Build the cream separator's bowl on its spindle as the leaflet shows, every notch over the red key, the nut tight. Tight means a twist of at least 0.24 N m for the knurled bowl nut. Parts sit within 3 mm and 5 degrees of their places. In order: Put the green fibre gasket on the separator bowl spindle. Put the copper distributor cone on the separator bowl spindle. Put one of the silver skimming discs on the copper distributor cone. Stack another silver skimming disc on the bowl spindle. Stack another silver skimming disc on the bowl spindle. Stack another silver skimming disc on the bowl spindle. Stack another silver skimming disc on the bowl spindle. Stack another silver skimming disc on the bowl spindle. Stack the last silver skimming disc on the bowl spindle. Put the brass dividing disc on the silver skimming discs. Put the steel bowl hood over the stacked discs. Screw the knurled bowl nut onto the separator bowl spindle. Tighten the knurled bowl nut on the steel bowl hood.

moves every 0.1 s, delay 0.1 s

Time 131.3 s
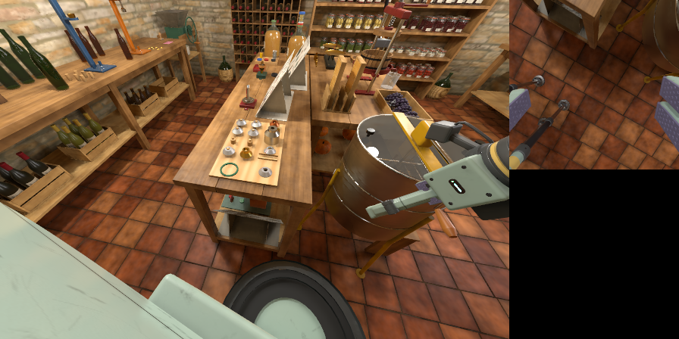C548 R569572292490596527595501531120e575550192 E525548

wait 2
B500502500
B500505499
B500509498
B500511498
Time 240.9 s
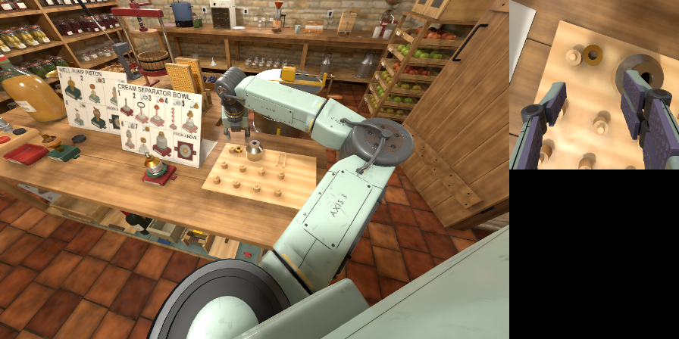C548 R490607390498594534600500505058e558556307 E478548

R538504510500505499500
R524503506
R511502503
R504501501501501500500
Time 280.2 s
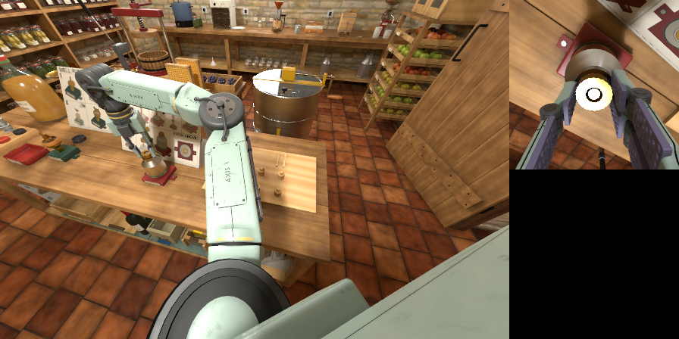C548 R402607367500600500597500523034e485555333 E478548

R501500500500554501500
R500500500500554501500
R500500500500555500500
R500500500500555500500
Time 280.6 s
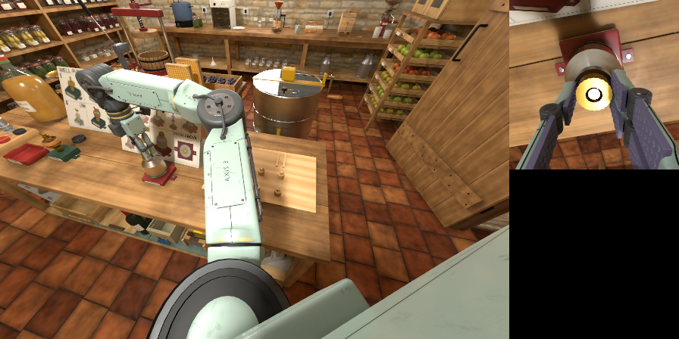C548 R402607367500600500579500438034e485552332 E478548

R500500500500556500500
R501500500500555500500
R500500500500544500500
R500500500500521500500
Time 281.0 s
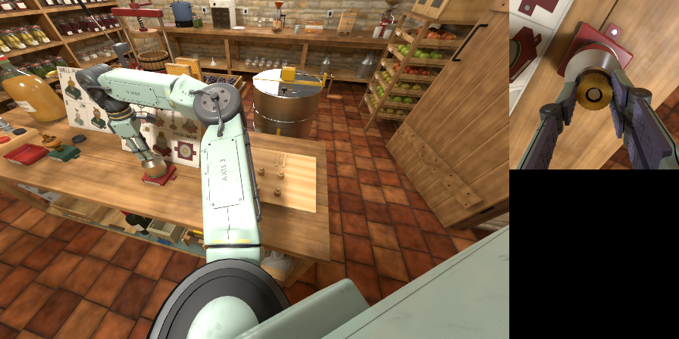C548 R402607367500600500519500402034e485549331 E478548

R500500500500505500500
hold
hold
R500500500500500500510
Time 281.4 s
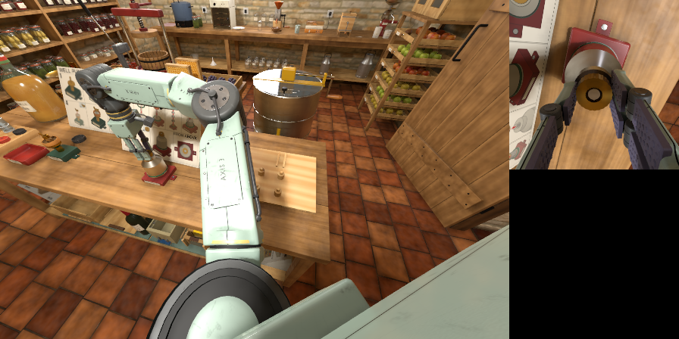C548 R402607367500600500501500400034e485548331 E478548

R500500500500500500509
hold
hold
R500500500500488500500
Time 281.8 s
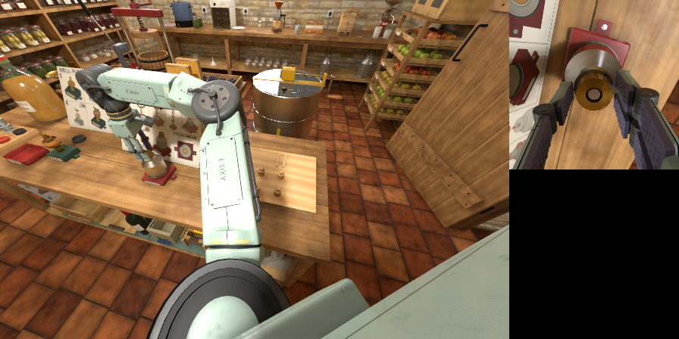C548 R402607367500600500501500400043e485548331 E478548

R500500500500467500500
R500500500500451500500
R500500500500446500500
R500500500500446500500
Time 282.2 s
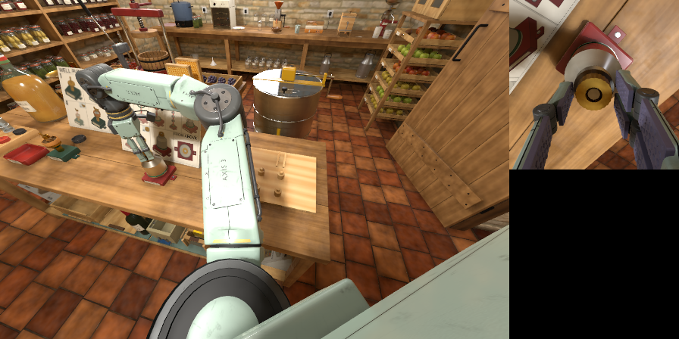C548 R402607367500600500549500413043e485550332 E478548

R500500500500444500500
R500500500500444500500
R500501500500445500500
R500500500501445500500
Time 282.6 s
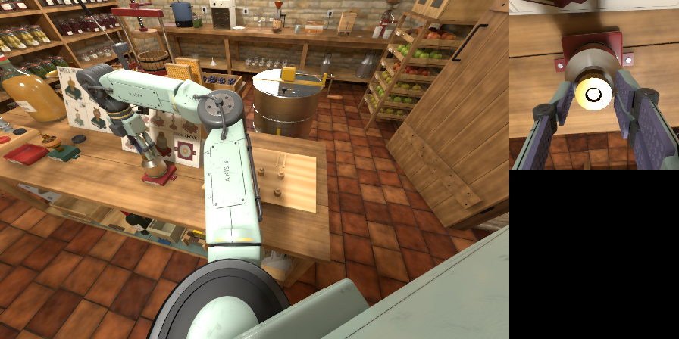C548 R402607367500600500599500485043e485554333 E478548

R500500500501446500500
R500500500500445500500
R500501500500445499500
R500500500500445499500
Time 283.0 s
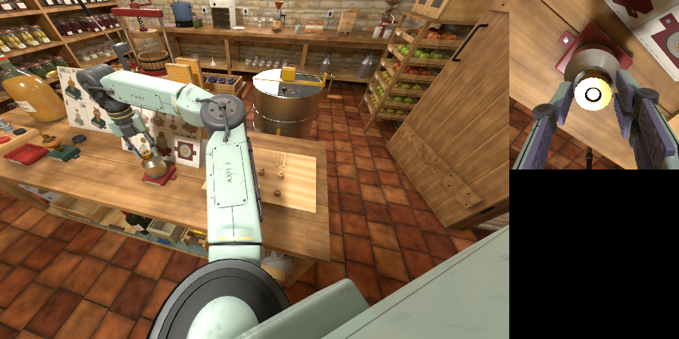C548 R402607368500600500585500553043e485556334 E478548

R500500499500445500500
R500500500500445500500
R500500500500446500500
R500500500500446500500
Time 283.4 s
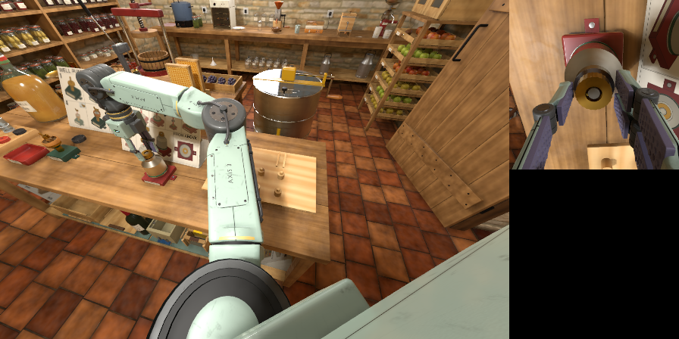C548 R402607367500600500512500599043e485558334 E478548

R500500500500445500500
R500500500500445500500
R500500500500445500500
R500500500500445500500
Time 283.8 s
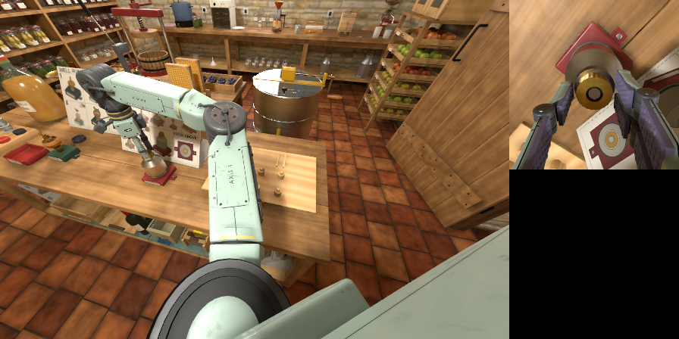C548 R402607367500600500445500584043e485560335 E478548

R500500500500444500500
R500500500501446499500
R500500500501446499500
R500500500500445500500
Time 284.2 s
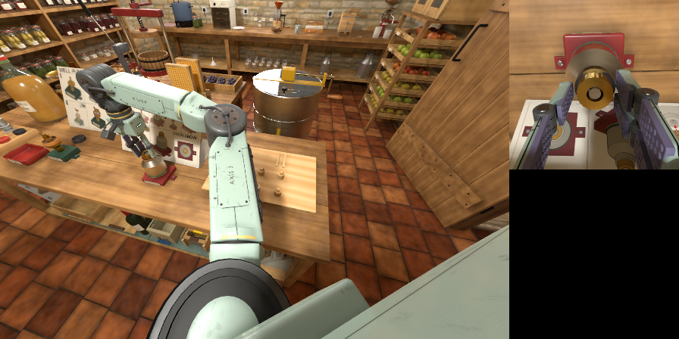C548 R402607367500600501402500518043e485561335 E478548

R500500500500446500500
R500501500500446500500
R500500500500444500500
R500500500500457500500
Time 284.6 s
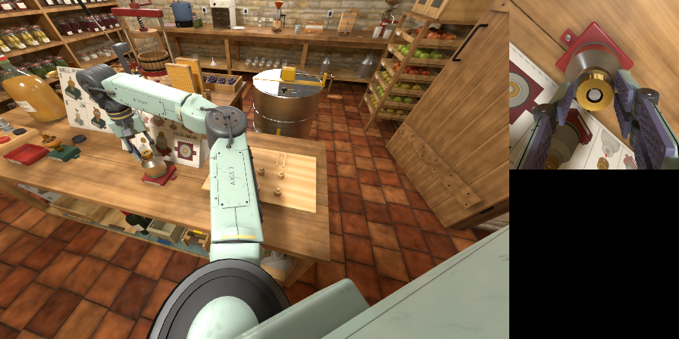C548 R402607367500600500418500442043e485563335 E478548

R500500500500478499500
R500500500500494499500
hold
R500500500500500500481
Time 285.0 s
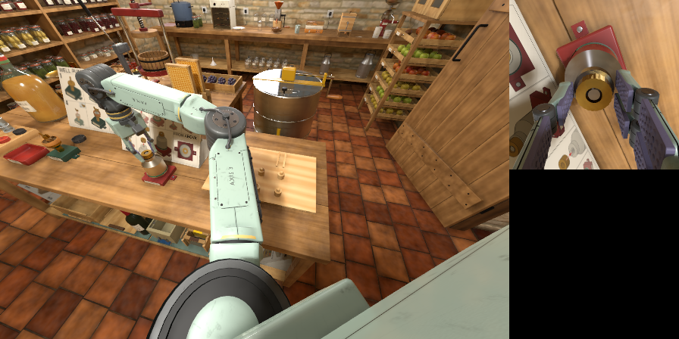C548 R402607367500600500439500421043e485563335 E478548

hold
R500500500
hold
hold
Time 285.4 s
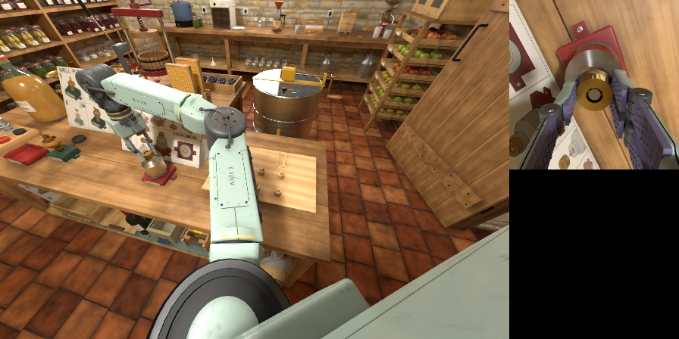C548 R402607367500600500439500421034e484563335 E478548

hold
R500500500500513500500
R500500500500535500500
R500500500500551501500e500501501
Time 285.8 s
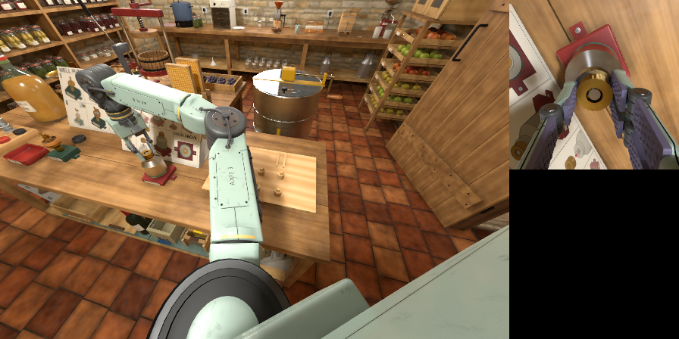C548 R402607367500600500429500429034e484563335 E478548

R500500500500556501500
R500500500500556500500
R500500500500556500500
R500500501500557501500
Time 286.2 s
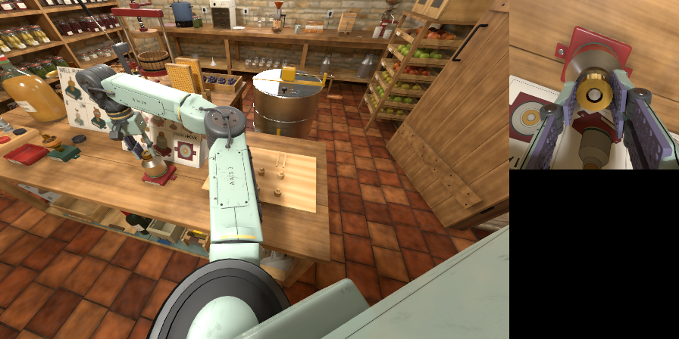C548 R402607367500600500400500502034e485563335 E478548

R500500501500558500500
R500500501501557500500
R500500501501556500500
R501500501501556500500
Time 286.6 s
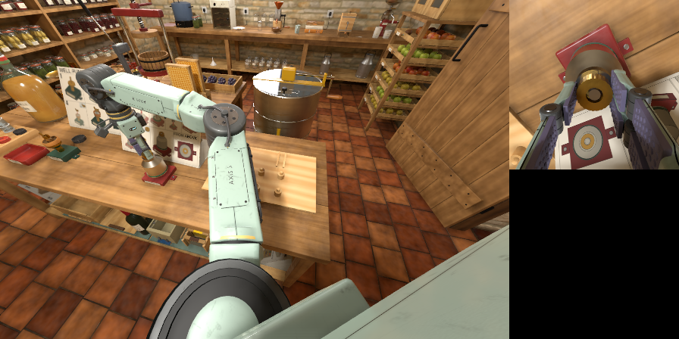C548 R402607367500600500434500575034e485561335 E478548

R501500501500557500500
R501500501500557500500
R501500500501558500500
R501500500500556500500
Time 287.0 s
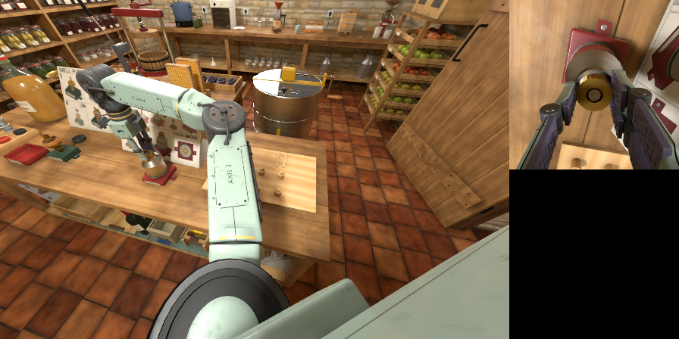C548 R402607367500600500521500598034e485559334 E478548

R501500500500557500500
R501500500500556500500
R501500500500556500500
R501500500500556500500
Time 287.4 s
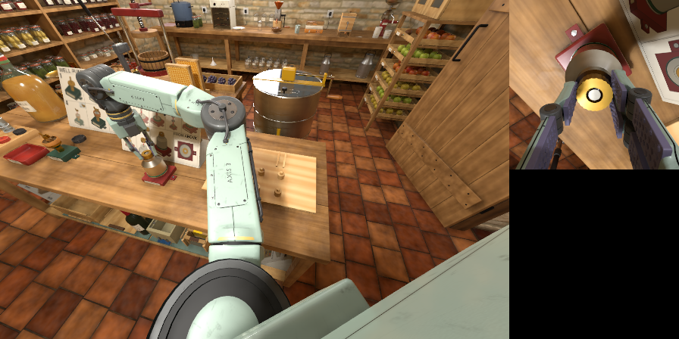C548 R402607367500600500580500560034e485557334 E478548

R501500500500557500500
R501500500500558500500e500496499
R501500500500557500500
R501500500500557500500
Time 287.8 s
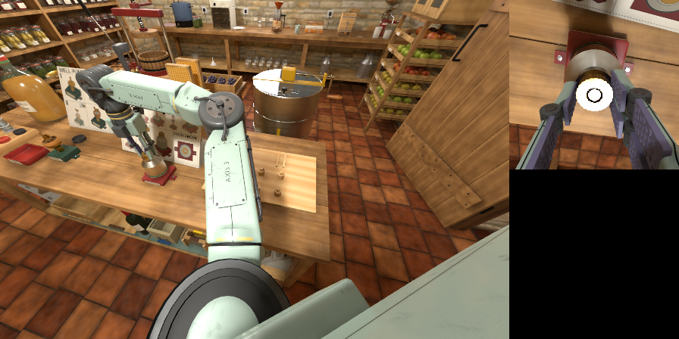C548 R402608368500600501598500481034e485554333 E478548

R501500500500557500500
R501500500500545500500
R501500500500523500500
hold
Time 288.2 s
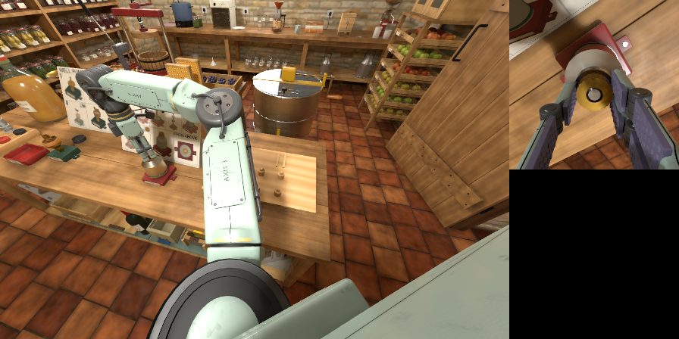C548 R402608368500600501562500422034e485552332 E478548

hold
hold
R500500499500512500500
R500500499500525500500
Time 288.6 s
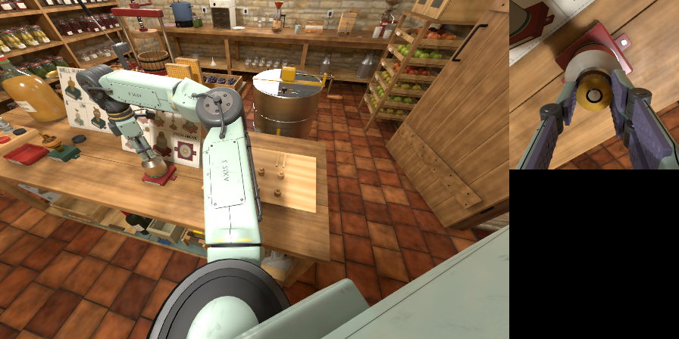C548 R402608368500600501561500421034e485552332 E478548

R500500500500531500500
R500500500499530500500
R500500500500531501500
R500500500501529501500
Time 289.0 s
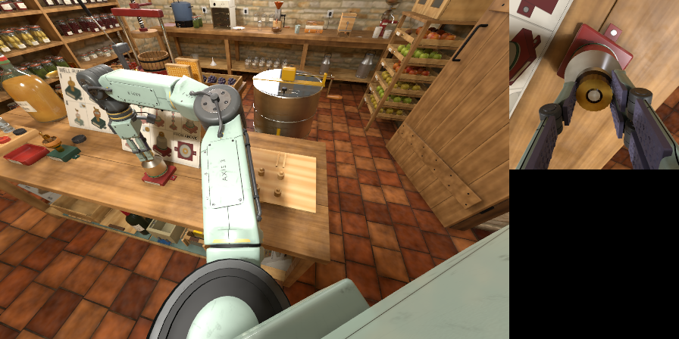C548 R402608367500600500523500403034e485550332 E478548

R501500500500518500500
R500500500499508499500
hold
hold
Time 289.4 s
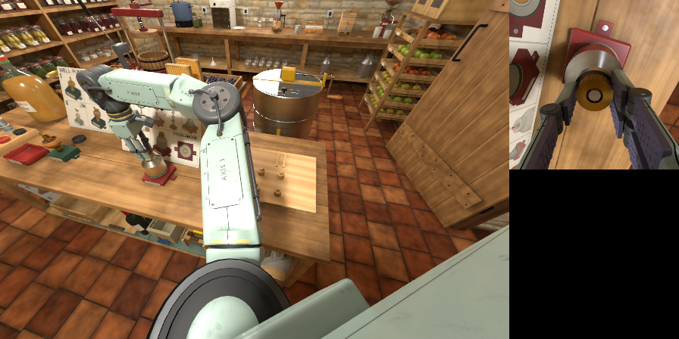C548 R402608368500600500501500400034e485549331 E478548

R500500500500501500512
hold
hold
hold
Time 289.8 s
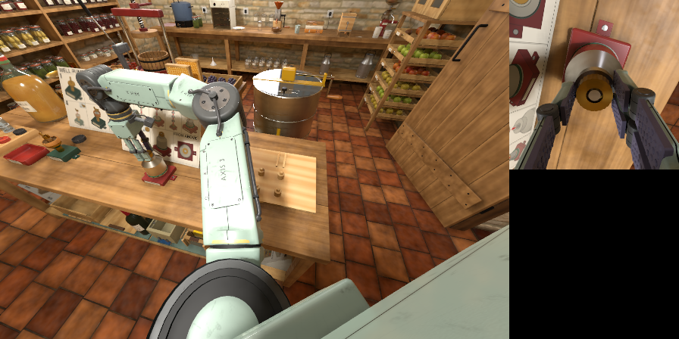C548 R402608368500600500501500400042e485549331 E478548

hold
hold
R500490500500500500506
R501480499500499501500
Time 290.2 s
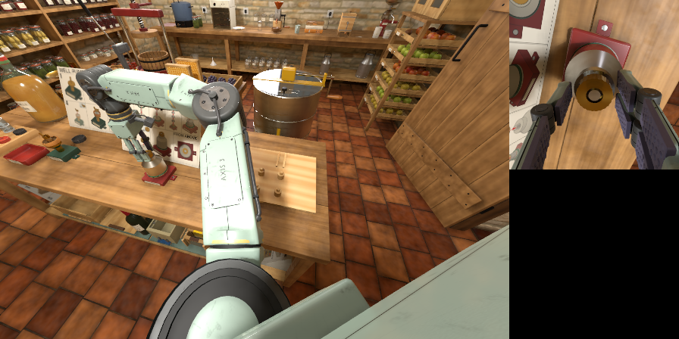C548 R402607368500600500501500400046e485549331 E478548

R503470496502496502500
R506466492505493502500
R509471487508489503500e524491498
R512479485509486504500e532505503
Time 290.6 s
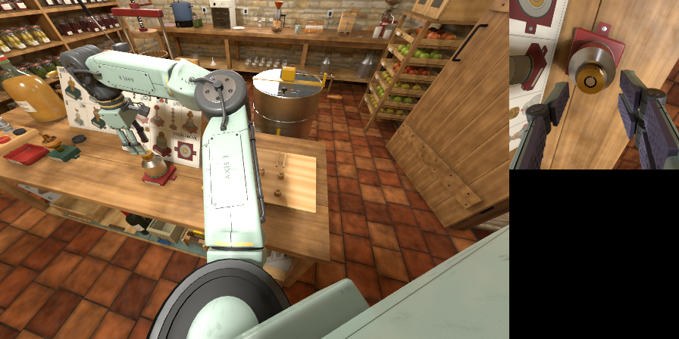C548 R404595365498600505508506400052e488543329 E478548

R513485485509484505500e534509504
R513485484510484505500e533503500
R512485484509485504500e530503499
R510487486508487504500e524509501
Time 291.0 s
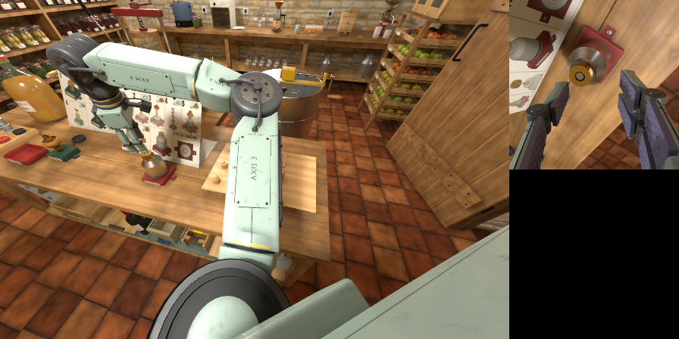C548 R410587358487597520531523408052e505544330 E478548

R508490489506490503500e519509501
R506494493504494502500
R503496497502497501500
R500499499500499500500
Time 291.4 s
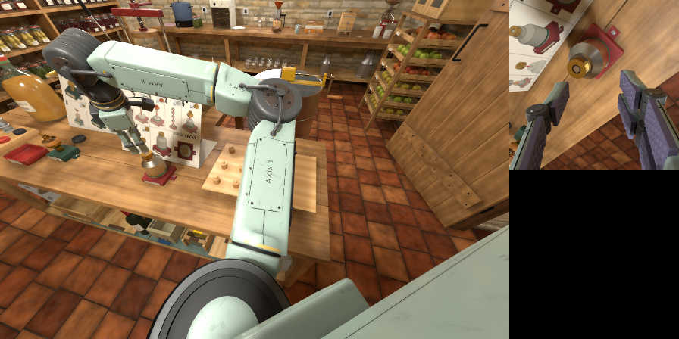C548 R412584354481595525540531413052e511546329 E478548

hold
hold
hold
hold
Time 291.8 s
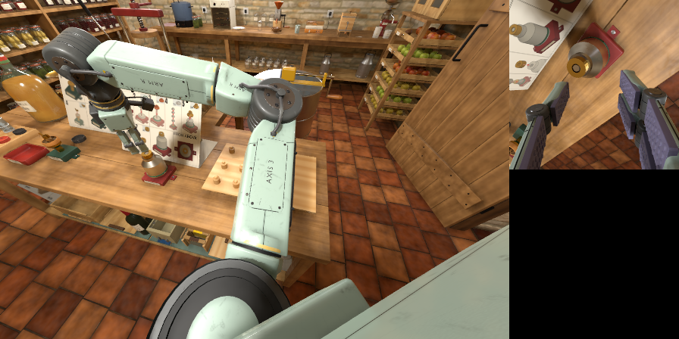C548 R412583354481595525540530413052e511546329 E478548

hold
hold
hold
hold
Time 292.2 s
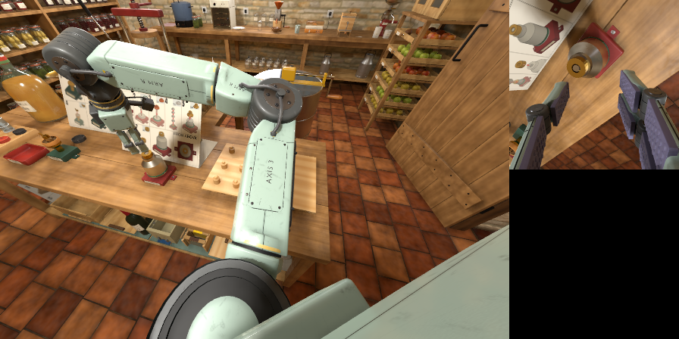C548 R412583354481595525540530413052e511546329 E478548

hold
hold
hold
hold
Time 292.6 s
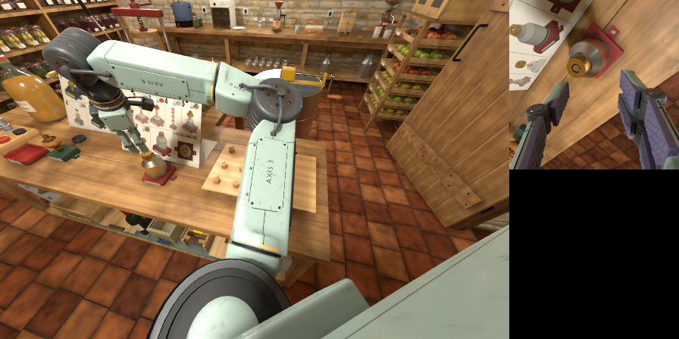C548 R412583354481595525540530413052e511546329 E478548

done
